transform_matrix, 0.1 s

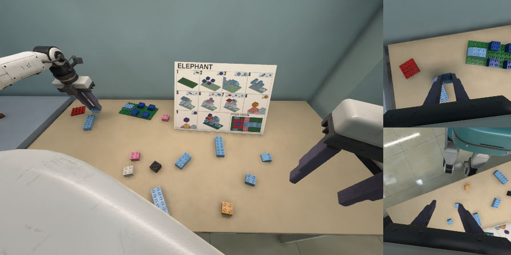R 349 -120 233, 0 0 -100, 0 100 0, 70. L 374 728 71, 16 9 -98, 48 -87 0, 30. Base. Head 30 47. Camera 139 40 503, 60 34 -73, 50 -87 0
right matrix: -1.000 0.000 0.000 0.349 0.000 1.000 0.002 -0.120 0.000 0.002 -1.000 0.233; gripper: 0.070
left matrix: 0.860 0.484 0.159 0.374 0.477 -0.875 0.087 0.728 0.182 0.001 -0.983 0.071; gripper: 0.030
base: 0.000 0.000 0.000
head: 0.524 0.813

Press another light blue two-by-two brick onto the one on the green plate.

left matrix: 0.906 0.391 0.165 0.418 0.385 -0.921 0.064 0.697 0.177 0.005 -0.984 0.077; gripper: 0.000
